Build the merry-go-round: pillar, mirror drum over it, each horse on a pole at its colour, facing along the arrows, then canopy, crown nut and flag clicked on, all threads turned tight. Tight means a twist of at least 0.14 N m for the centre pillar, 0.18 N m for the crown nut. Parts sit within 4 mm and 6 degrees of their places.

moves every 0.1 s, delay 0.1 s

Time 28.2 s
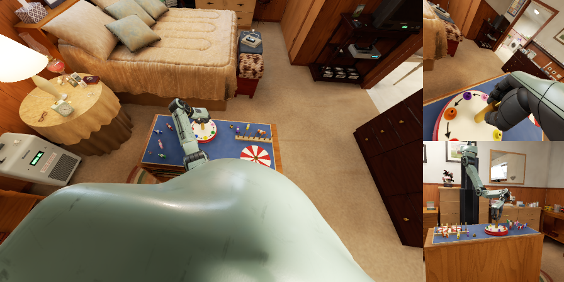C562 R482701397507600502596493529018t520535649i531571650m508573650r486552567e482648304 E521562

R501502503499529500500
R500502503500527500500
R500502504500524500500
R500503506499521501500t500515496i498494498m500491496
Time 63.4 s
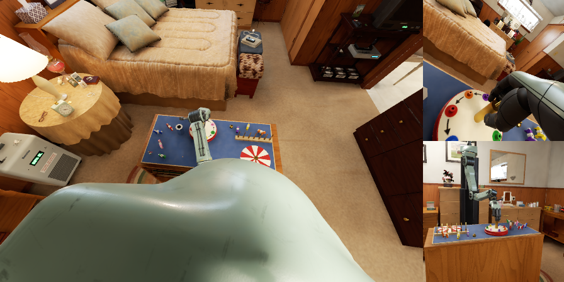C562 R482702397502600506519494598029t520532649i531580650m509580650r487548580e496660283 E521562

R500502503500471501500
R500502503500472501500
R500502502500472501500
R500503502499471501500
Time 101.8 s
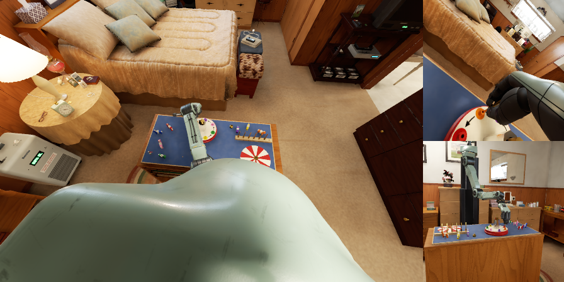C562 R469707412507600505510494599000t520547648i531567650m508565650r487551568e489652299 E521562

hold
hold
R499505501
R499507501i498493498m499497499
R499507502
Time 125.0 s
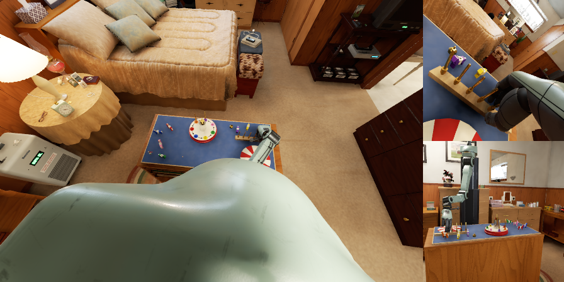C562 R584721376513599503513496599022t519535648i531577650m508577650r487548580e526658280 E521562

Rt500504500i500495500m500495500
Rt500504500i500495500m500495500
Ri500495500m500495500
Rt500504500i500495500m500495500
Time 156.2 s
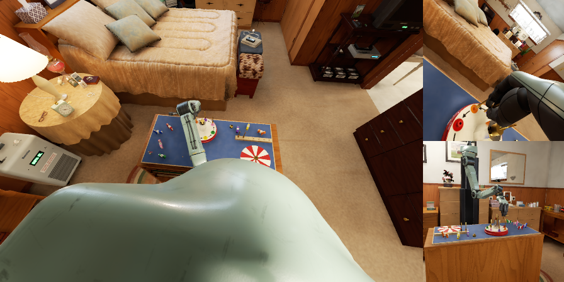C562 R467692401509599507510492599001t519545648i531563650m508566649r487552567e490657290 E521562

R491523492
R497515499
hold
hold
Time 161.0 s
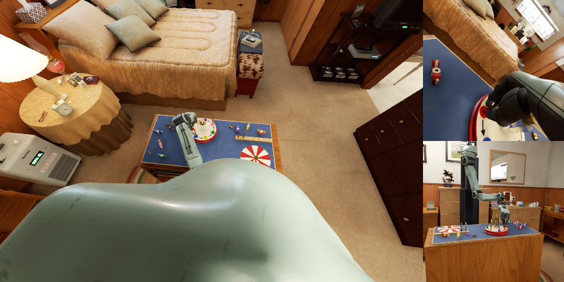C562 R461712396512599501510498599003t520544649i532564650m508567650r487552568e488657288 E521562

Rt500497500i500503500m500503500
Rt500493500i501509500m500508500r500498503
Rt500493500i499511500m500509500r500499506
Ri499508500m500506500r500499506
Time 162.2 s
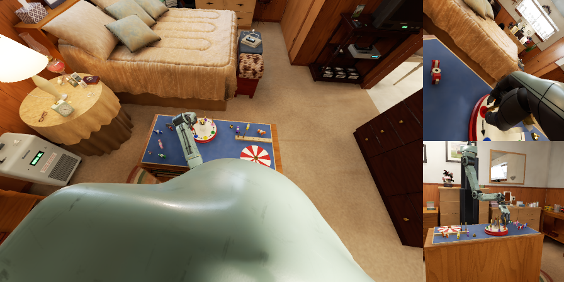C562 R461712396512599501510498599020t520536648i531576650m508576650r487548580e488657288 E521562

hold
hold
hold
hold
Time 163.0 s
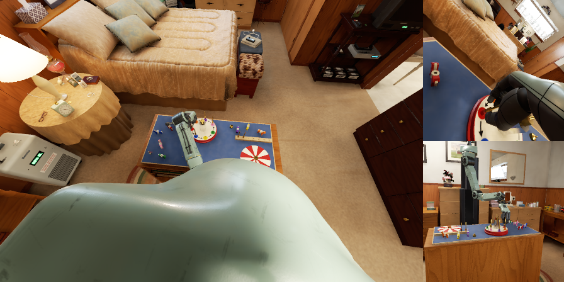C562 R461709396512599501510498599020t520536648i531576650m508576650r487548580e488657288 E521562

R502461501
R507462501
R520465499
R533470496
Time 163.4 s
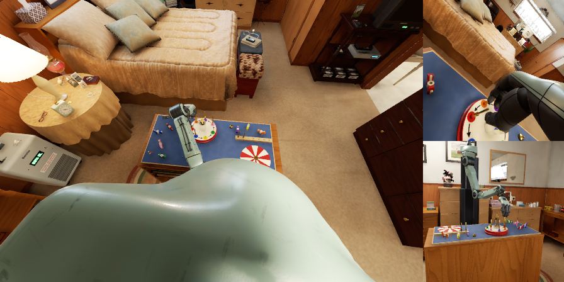C562 R462692396512599502510497599022t519536649i531577650m508577650r487548580e488656290 E521562

R544477494
R550483493500501500500
R553489493
R553493493
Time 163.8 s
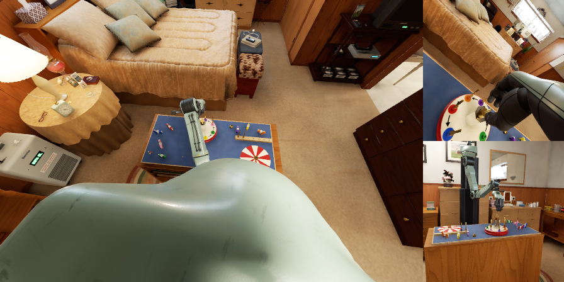C562 R480680393511599502510497599022t519535649i531577650m508577650r487548580e494658287 E521562

R553497492
R554499492500501499500
R555502493
R554504493500501499500
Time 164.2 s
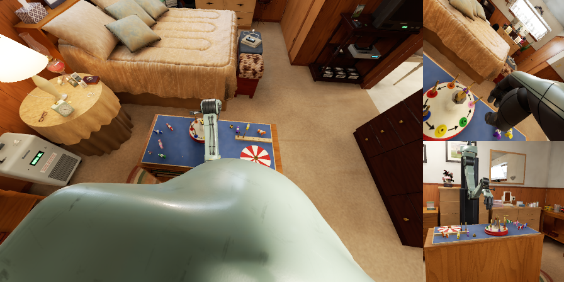C562 R503677389511599502511497599022t519535649i531577650m508577650r487548580e502660283 E521562

R553507492
R553511492
R553514492500501499500
R552517493
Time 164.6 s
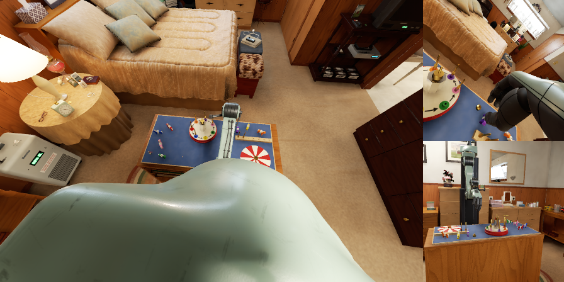C562 R527679384512599502512497599022t519535649i531577650m508577650r487548580e508661280 E521562

R550523493
R546528494
R536533495501501499500
R526534497
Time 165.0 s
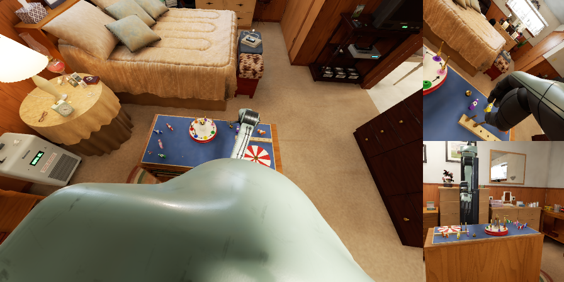C562 R549688381512599502512497599022t519535649i531577650m508577650r487548580e513661277 E521562

R514529498
R506521500
R501512501
hold
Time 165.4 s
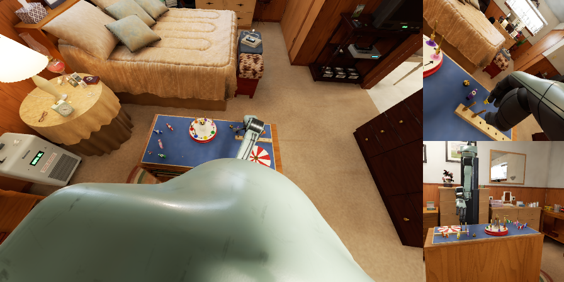C562 R556700379513599503513496599022t519535649i531577650m508577650r487548580e514662274 E521562

hold
hold
hold
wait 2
R500510502
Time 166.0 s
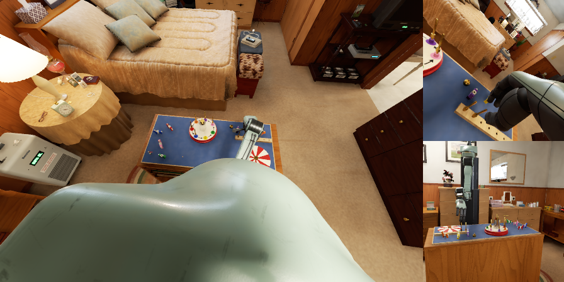C562 R556701379513599503513495599022t519535649i531577650m508577650r487548580e514662274 E521562

R500520502
R500529502
R500535502
R500535501
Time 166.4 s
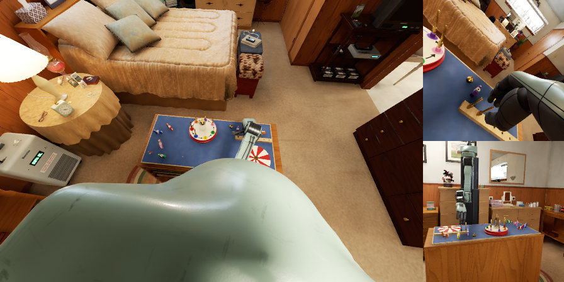C562 R556709379513599502513496599022t519535649i531577650m508577650r487548580e514662273 E521562

R500531501
R500523501
R500515501
R501508501
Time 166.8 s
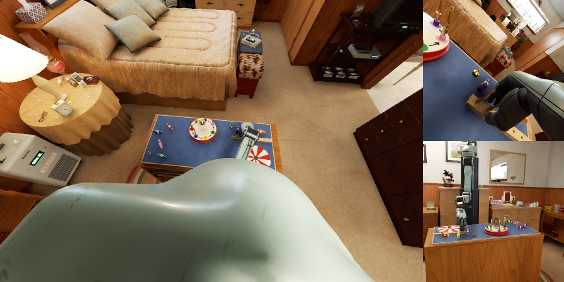C562 R556721379513599503513496599022t519535649i531577650m508577650r487548580e513662273 E521562

hold
hold
Rt500501500i500498500m500499500
Rt500505500i500495500m500495500
Ri500495500
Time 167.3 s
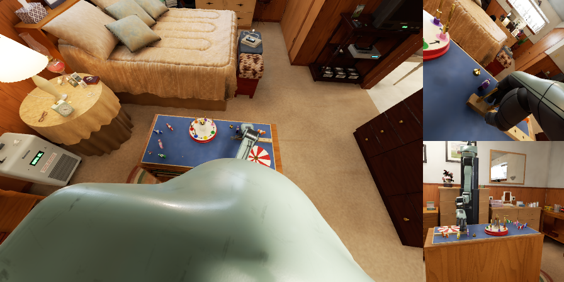C562 R556721379513599503513495599021t520536649i531576650m508577650r487548580e513662273 E521562

Rt500504500i500495500m500495500
Rt500504500i500495500m500495500
Rt500504500i500494500m500495500
Rt500504500i500494500m500495500
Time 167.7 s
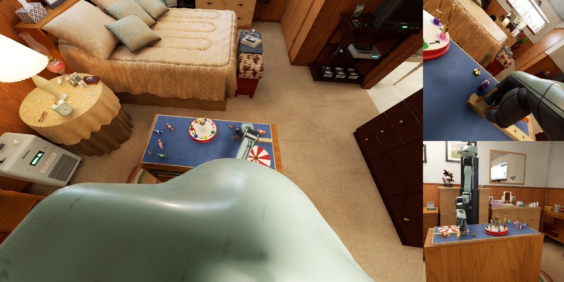C562 R556721379513599503513495599008t520542649i531569650m508570650r487548580e513662273 E521562

Rt500504500i500494500m500495500
Rt500499500m500498500
Rt500504499i499498499m500499499
Rt501508497i498498498m500498498r500500497
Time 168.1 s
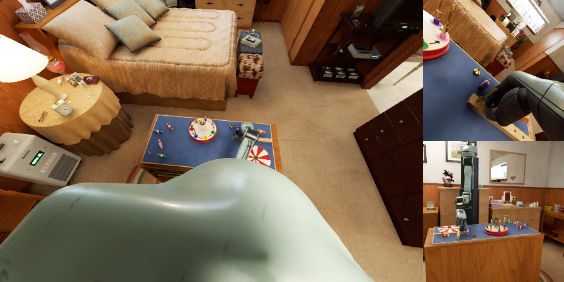C562 R556721379513599503513495599003t520543649i532564651m508566650r487548580e514662273 E521562

Rt501512496i498497498m500496497r500500496
Rt501508497m500497498
Ri499495498m500496498r500500497
Rr500500497
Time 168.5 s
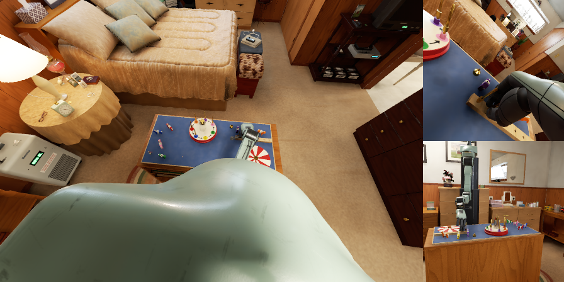C562 R556721379513599503513496599001t520545648i530565650m508567649r487548576e513662273 E521562

Rr500500497
Ri499496499r500501497
R500501501r500501497
R500496501
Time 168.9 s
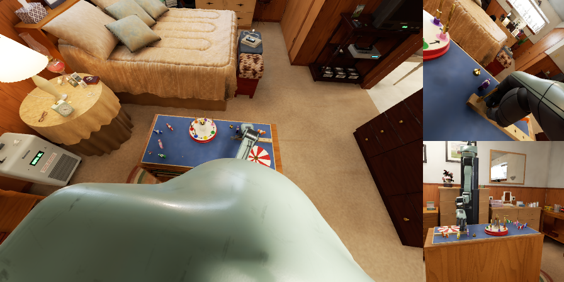C562 R556721379513599503513496599001t520545648i531564650m508567649r487549572e513662273 E521562

R501488502r500501497
R501480502
R501474502
R500473501r500502499
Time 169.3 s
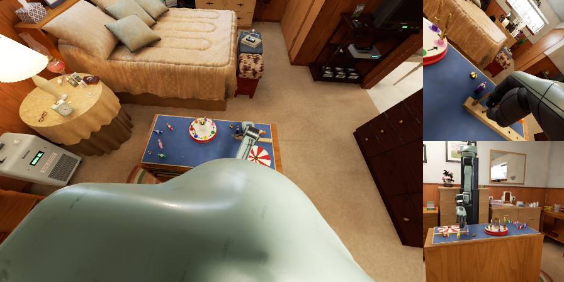C562 R556714379513599503513495599001t520545648i531564650m508567649r487550569e513662273 E521562

R499475503t500508498m499495498
R494479511t500509498i499495498
R486483519500500501500
R476487527
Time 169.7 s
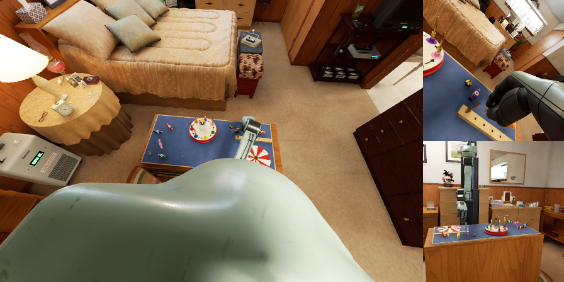C562 R554703382513599503513495599001t519545648i531564650m508566649r487552568e514662275 E521562

R466490530500499501500
R458492528501499501500
R453496522501499501500
R450499515501499501500
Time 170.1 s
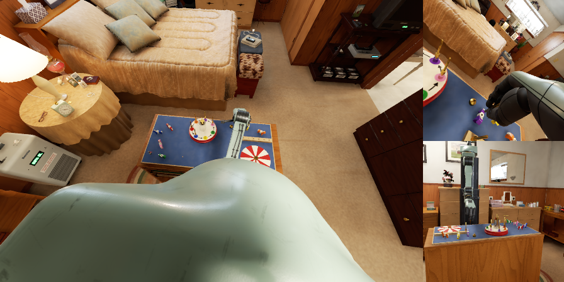C562 R538698393511599504512495599000t519545648i531564650m508566649r487552568e512660282 E521562

R448501507501499501500
R449503498501499501500
R450505491502499501500
R456507486
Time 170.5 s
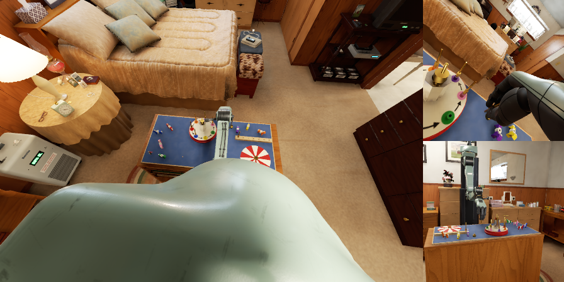C562 R515697395511599506511493599000t519545648i531564650m508566649r487552568e506661281 E521562

R465509484501499501500
R477510488
R487511493
R495507498
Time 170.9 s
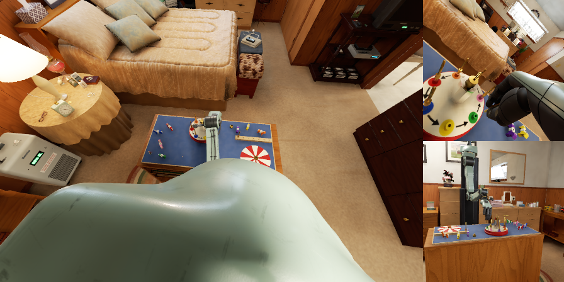C562 R501701389510599507510491599000t519545648i531564650m508566649r487552568e502663273 E521562

R499504500
hold
R500502501499500501500
R501502502
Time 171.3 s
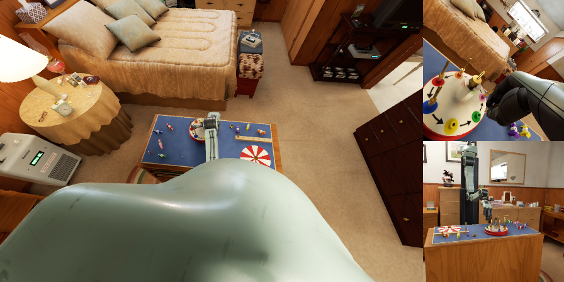C562 R500702388510599507510492599000t519545648i531564650m508566649r487552568e501663272 E521562

R501502502
hold
hold
R500507502498500500500
R499511502497500499500
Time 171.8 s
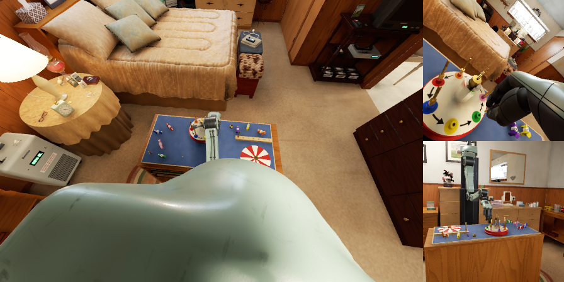C562 R500702388509599507510492599000t519545648i531564650m508566649r487552568e501663272 E521562

R499513502497500499500
R500513502
R500509501
hold
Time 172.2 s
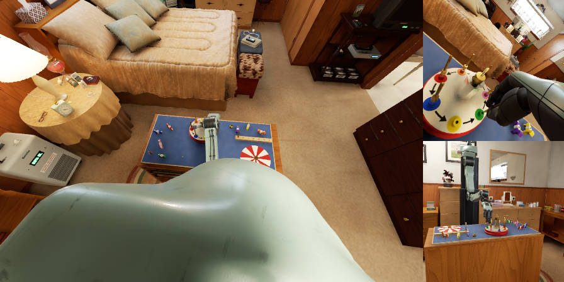C562 R500706388510599503510496599000t519545648i531564650m508566649r487552568e501663274 E521562

R500502501
hold
hold
R499504501
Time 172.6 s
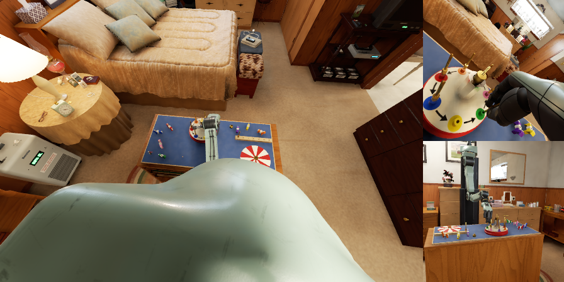C562 R500707388510599503510496599000t519545648i531564650m508566649r487552568e501663274 E521562

R499506500
R500507500
R500505502
R501504503
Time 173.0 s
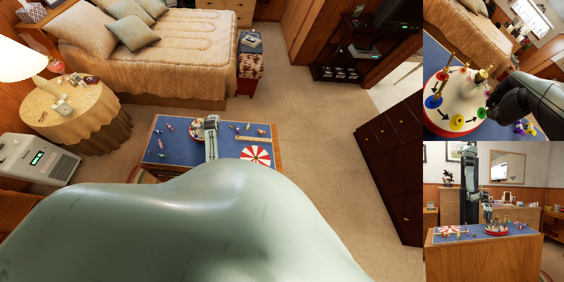C562 R500708388510599503510496599000t519545648i531564650m508566649r487552568e501663274 E521562

R501504503
R501505502
R500506501
hold
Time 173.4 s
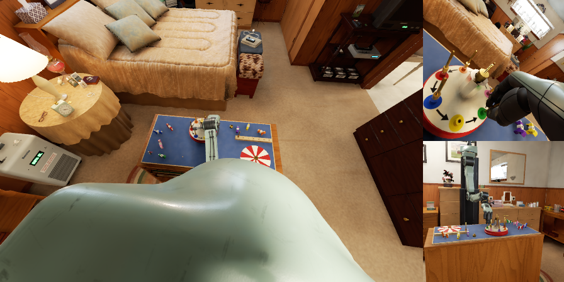C562 R500709388510599503510496599000t519545648i531563650m508566649r487552568e501663274 E521562

hold
hold
R501505501
R501507501
R500508502
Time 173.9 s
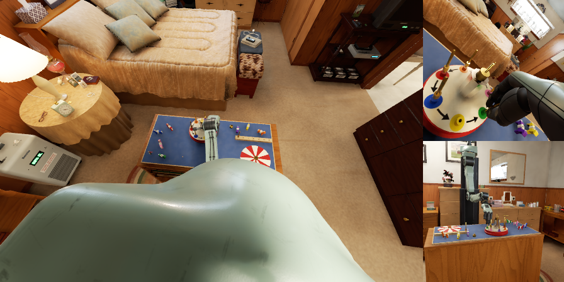C562 R500710388510599503510496599000t519545648i531564650m508566649r487552568e501663273 E521562

R500507502t501507498i499497499m500497499
R500505501t500502500i500499500m500499500
Rt500499500i500501500m500501500
hold
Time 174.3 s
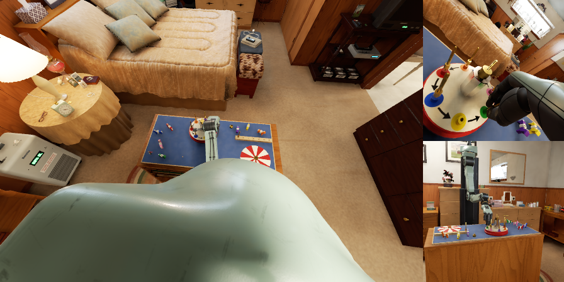C562 R500713388510599503510496599001t519545649i531564650m508567650r487552568e501663273 E521562

Rt500499500i500501500
Rt500499500i500501500m500501500
Rt500497500i500503500m500503500
Rt500493500i500510500m500508500r500498503
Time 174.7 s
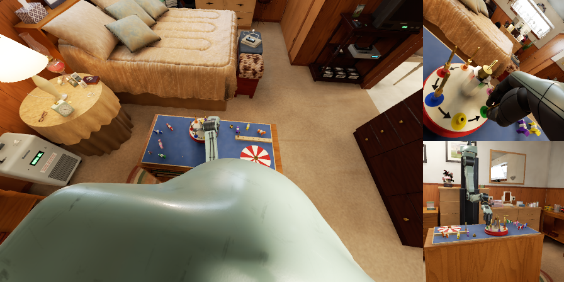C562 R500713388510599503510496599004t519543649i531565650m508568650r487552568e501663273 E521562

Rt500493500i500511500m500509500r500499506
Rt501496500i500507500m500505500r500499506
Rr500499506
Rr500498505
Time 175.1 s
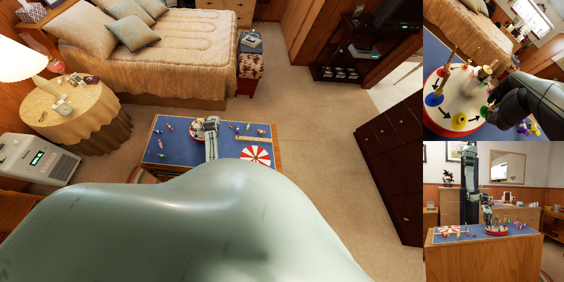C562 R500713388510599503510496599020t519537649i531576650m508577650r487551573e501663273 E521562

Rr500498505
hold
hold
R500495502
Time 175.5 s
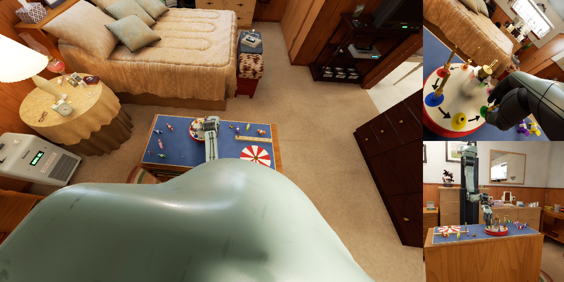C562 R500713388510599503510496599020t520536649i531576650m508576650r487548579e501663273 E521562

R500486502
R501474502
R501467501t500499500i500501500m500501500
R502466501
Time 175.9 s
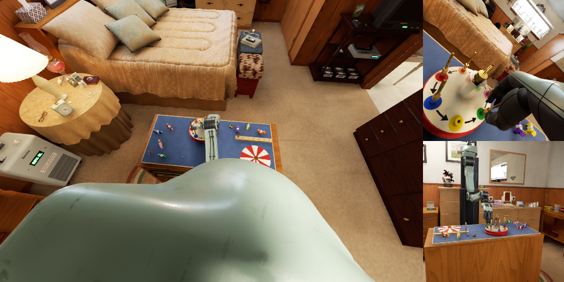C562 R500706388510599503510496599020t520536649i531576650m508576650r487548580e501663274 E521562

R504469501500502500500
R515474500499508500500
R528479498499514500500
R539485496500520499500
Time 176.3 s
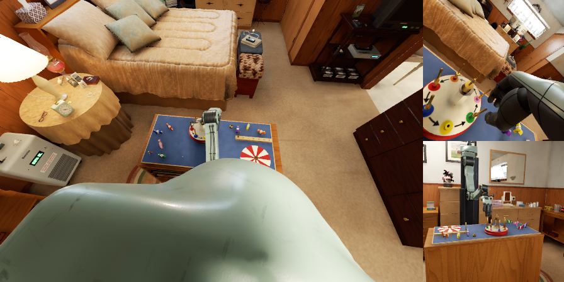C562 R503691388510599503515496599022t520536649i531577650m508577650r487548580e501662277 E521562

R547492495499524499500
R550500495499526499500
R551506495499527499500
R550512495499526498500
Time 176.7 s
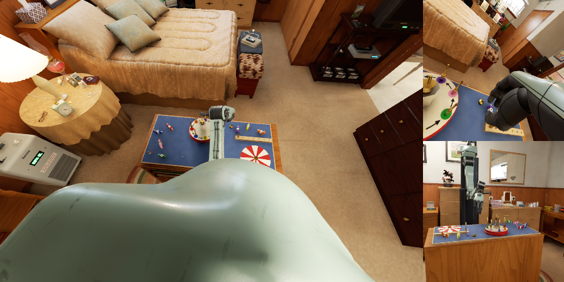C562 R522686385510599499548496588022t520536649i531577650m508577650r487548580e504661279 E521562

R548518495499525498500
R540526496499522498500
R531529497499517499500
R518526499500510499500
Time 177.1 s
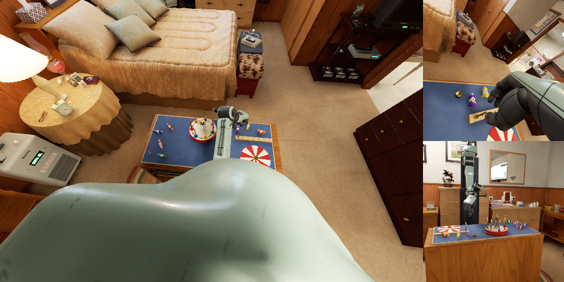C562 R542693381510599494576496564022t520536649i531577650m508577650r487548580e506660283 E521562

R507520501500504499500
R502512501
hold
R500503501
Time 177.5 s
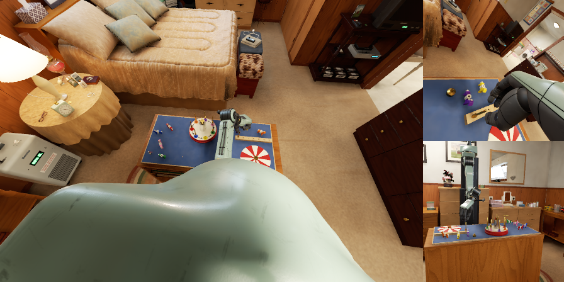C562 R547700381510599493582496557022t520536649i531577650m508577650r487548580e507660283 E521562

hold
hold
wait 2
R500504502500503500500
R500506502500505500500
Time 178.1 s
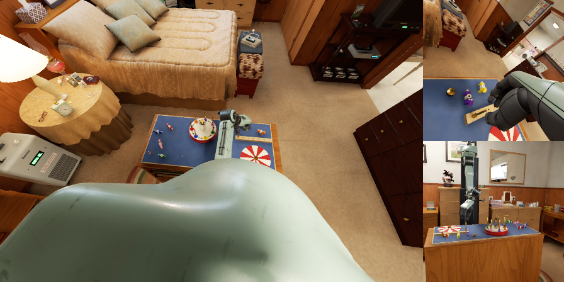C562 R547701381510599493582496557022t520536649i531577650m508577650r487548580e507660283 E521562

R499508502500507500500
R499510503500508500500
R499513503500507500500
R500517502500504500500
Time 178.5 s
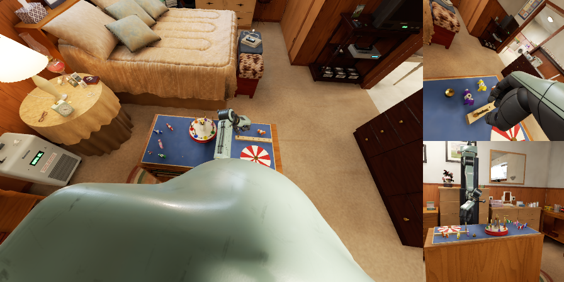C562 R546703381509599492587496548022t520536649i531577650m508577650r487548580e507659285 E521562

R500526501499502500500
R500532501
R500531502
R501527502
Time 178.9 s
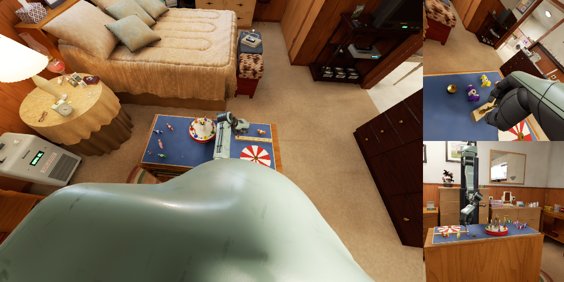C562 R546713381509599490589496545022t520536649i531577650m508577650r487548580e507659287 E521562

R501519502
R500513501
R500507501
hold
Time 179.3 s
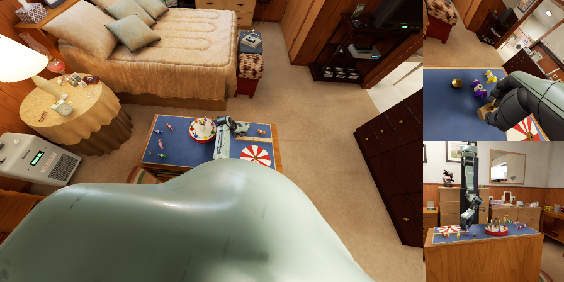C562 R546721381509599491589496545022t520536649i531577650m508577650r487548580e507659287 E521562

hold
Rt500503500i500497500m500497500
Rt500505500i500495500m500496500
Ri500495500m500496500
Rt500504500i500495500m500495500
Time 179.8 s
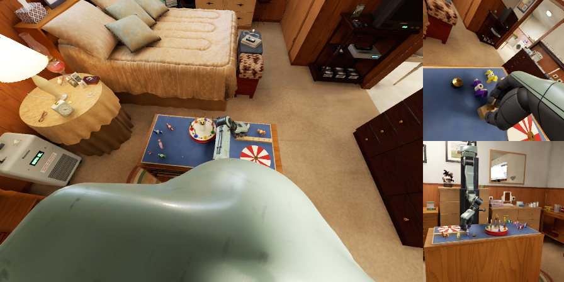C562 R546721381509599491589496545017t520538649i531574650m508575650r487548580e507659287 E521562

Rt500504500i500495500m500495500
Rt500504500i500495500m500495500
Rt500504500i500494500m500495500
Rt500504500i500494500m500495500
